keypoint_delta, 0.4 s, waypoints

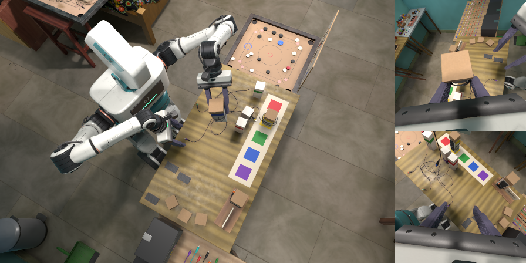R -153 1132 367, 37 93 5, 15 -1 -99, 81. L 22 1017 434, 13 81 -57, -98 20 6, 51. Base. Camera 1416, -7 95 32, 100 7 0

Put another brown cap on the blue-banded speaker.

R490579474490509465444514512 L513495480539496491517506528 B500500500
